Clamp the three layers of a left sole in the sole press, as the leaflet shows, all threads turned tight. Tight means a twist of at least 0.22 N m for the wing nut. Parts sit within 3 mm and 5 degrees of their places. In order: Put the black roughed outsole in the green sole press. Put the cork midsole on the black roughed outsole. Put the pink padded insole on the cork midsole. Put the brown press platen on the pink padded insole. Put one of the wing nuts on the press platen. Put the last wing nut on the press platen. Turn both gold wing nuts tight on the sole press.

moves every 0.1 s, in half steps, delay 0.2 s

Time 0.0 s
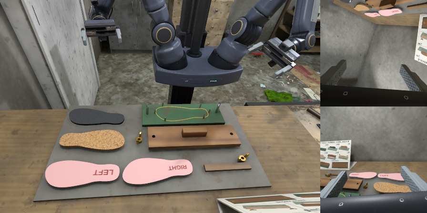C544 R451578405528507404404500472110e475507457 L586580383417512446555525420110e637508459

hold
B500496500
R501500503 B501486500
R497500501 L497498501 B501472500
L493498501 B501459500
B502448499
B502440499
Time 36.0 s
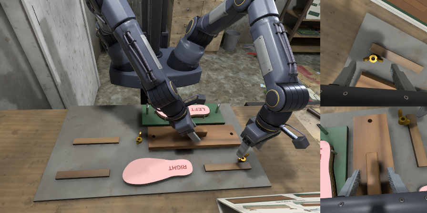C544 R538637351558582504508500400055e462534387 L577631330500600500410500457070e567533398

R499500502500500500460
R499500502500500500467
hold
hold
hold
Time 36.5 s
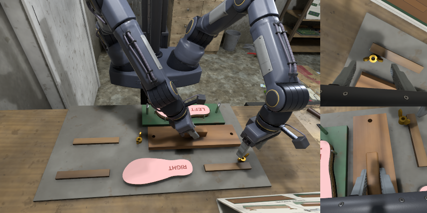C544 R538637351557582505508500400024e462534387 L577631330500600500410500457070e567534398

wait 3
R499486502
R498470504
R495444518
R491422538
R484416568
R477426594
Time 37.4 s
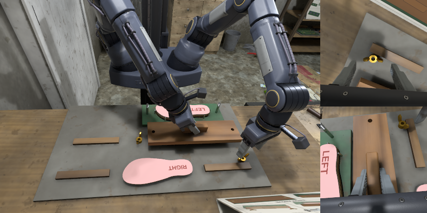C544 R537627355557582504508500400024e460527393 L577631330500600500410500457070e567533398

R474452608
R476482605
R481506583
R486514552
R491510525
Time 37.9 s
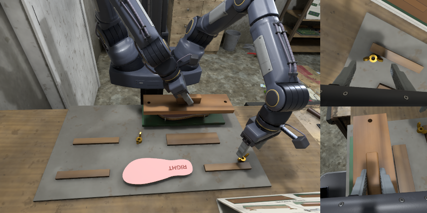C544 R531618379557582504508500400024e452514408 L577631330500600500410500457070e567534398

R497502510
hold
hold
R497498501
R497500501
R499502502
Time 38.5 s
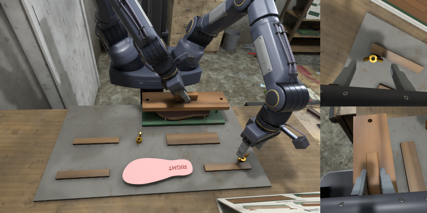C544 R530620382557582505508500400024e451514408 L577631330500600500410500457070e567534398

R499504502
R499506502
R497506501
R497504501
R497502501
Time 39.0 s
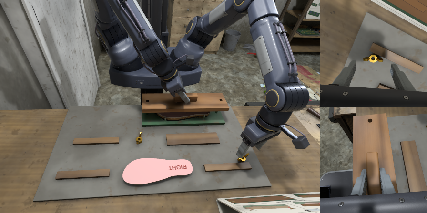C544 R530622382557582505508500400024e452515407 L577631330500600500410500457070e567534398

hold
hold
R499496502
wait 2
R499500502
R499506502
R498516504
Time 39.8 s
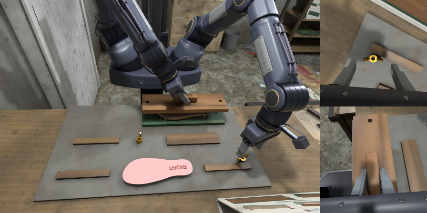C544 R530623382557582504508500400024e452516406 L577631330500600500410500457070e567534398

R496522503
R498522504
R499518502
R499512502
R499506502500500500526
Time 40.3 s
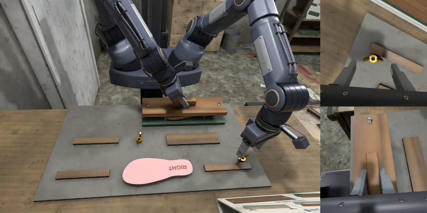C544 R530628382557582505508500400024e453519401 L577631330500600500410500457070e567534398

hold
hold
hold
hold
hold
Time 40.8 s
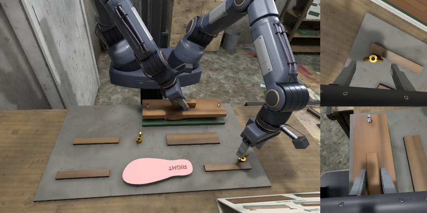C544 R531629382557582505508500400035e453520400 L577631330500600500410500457070e567534398

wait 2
R497490501500498500500 L500508504
R496476500499494502500 L500520504500498500500
R488456496498482504500 L500534504
R481444492499466506500 L499544506500496500500
R469448486497450510500 L499544506
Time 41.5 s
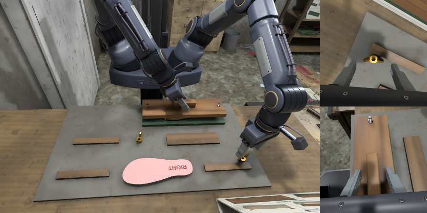C544 R530626382556582506511500401050e452517404 L577634330500600500410500456070e568535397

R460460481495436513520 L498536504
R455480478492430514500 L499520502
R454492475492428516500 L500508500500500500469
R456500476491428513500
R455500474487426511500 L499500502
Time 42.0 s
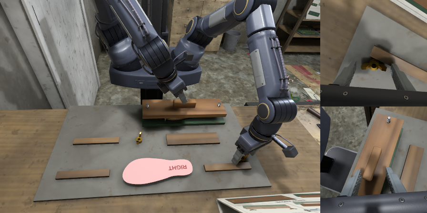C544 R521616377539588527558499419062e453517403 L577643331500600500411500455070e568539394

R455502474486426509500e508522472
R456502472486428509500
R455502469486430506500
R458500468485428503500
R458500468484428500500
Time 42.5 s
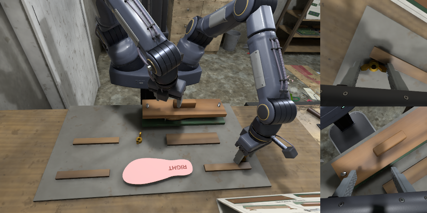C544 R509617369510594533596500472070e455522398 L577643331500600500411500455051e568539394

R458500468482426499500
R459500467483428498500
R462500466484428496500
R462500466486430492500
R462502466487428491500
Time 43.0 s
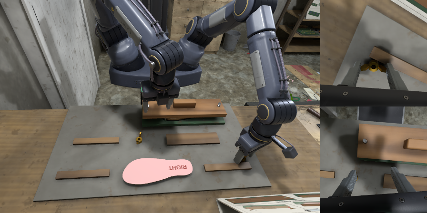C544 R499617360493598519593500536070e452522397 L577643331500600500411500455050e568539394

R465514468487428491500
R465530468488428489500
R469546472492434489500
R473554474495440488500
R480548482496456491500
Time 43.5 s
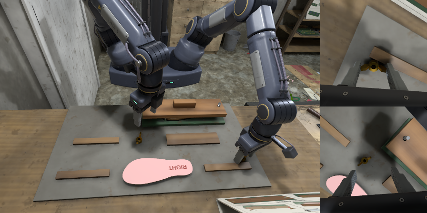C544 R490622351495600503552500585070e443524396 L577643331500600500411500455050e568539394

R485532490497472494500
R493516496
R498504499498496499500
hold
hold
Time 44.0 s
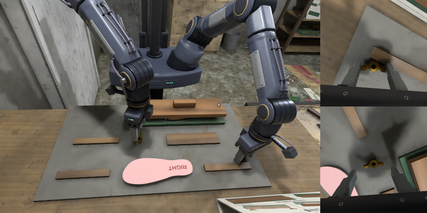C544 R486631347500600500526500597070e439527392 L577643331500600500411500455050e568539394

hold
hold
L499496502
hold
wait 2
L499488502
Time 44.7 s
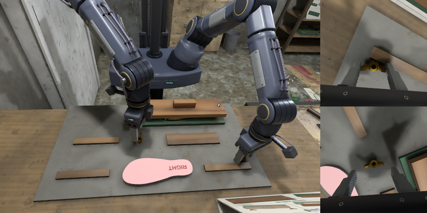C544 R486631347500600500525500597070e439527393 L577643331500600500411500455050e568539394

L498474504500498500500
L498460512500492500500
L495456527500482500500
L489460551500464500500
L486470572500450500500
L485478587502438501500
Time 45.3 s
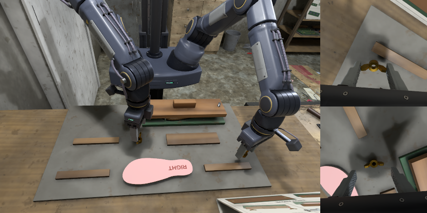C544 R486631347500600500525500597070e439527393 L576635334500600500415500447050e566531400

L484480598502430501500
L484476602503426499500
L483470604503426499500
L483464604500426500500e473448576
L481462603500426500500
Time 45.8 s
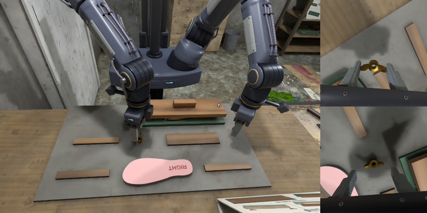C544 R486631347500600500525500597070e439527393 L573630355500600500454500411050e562518412

L483464595502430501500
L487470584502440501500
L492478562502456501500
L494486540500472500500
L497492519501486498500
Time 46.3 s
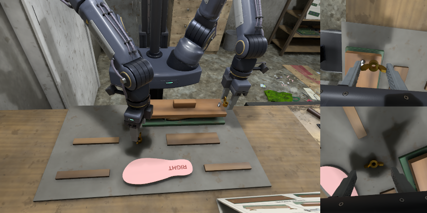C544 R486631347500600500525500597070e439527392 L569622380499600500515500401050e558507434

hold
L499498502
hold
hold
L497502501
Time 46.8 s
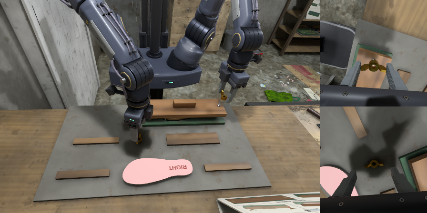C544 R486631347500600500525500597070e439527392 L568620386499600500529500404050e558505439

L494506499
L491512500499500502500
L489516499
L491516500
L494514499
L497512501
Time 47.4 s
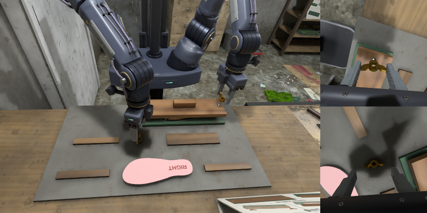C544 R486631347500600500525500597070e439527392 L566622385499600500529500404050e557506437

L499508502
L499504502
L499502502
hold
L499502502
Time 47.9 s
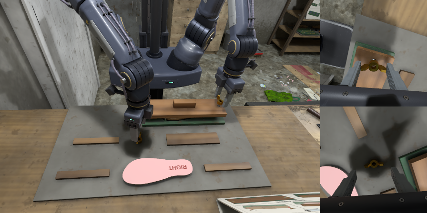C544 R486631347500600500525500597070e439527392 L565625385499600500528500404050e556506434

hold
hold
L499502502
L499506502
L499508502
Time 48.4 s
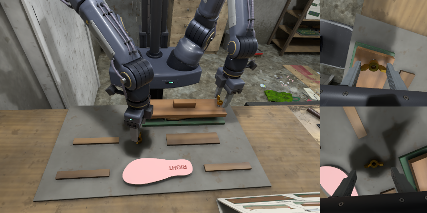C544 R486631347500600500525500597070e439527392 L565626385499600500528500404050e556507434

L499506502500508500500
L499504502500546500500
L499500502497588501500
L499498502497612501500
L499498502497616501500
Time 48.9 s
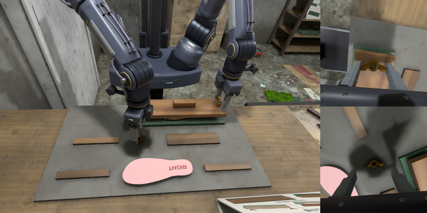C544 R486631347500600500525500597070e439527392 L566628385499600500497500400050e559507432

L499498502497614501500
L499498502497608501511
L499498502497568501500
hold
L499498502499504502500
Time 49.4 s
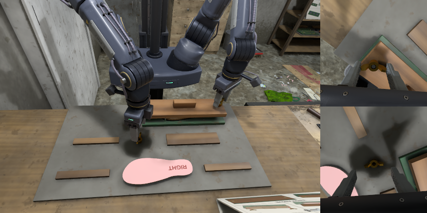C544 R486631347500600500525500597070e439527393 L566628385499600501418500442050e566508434

hold
hold
hold
hold
R499508502500498500500
R499520502500494500500
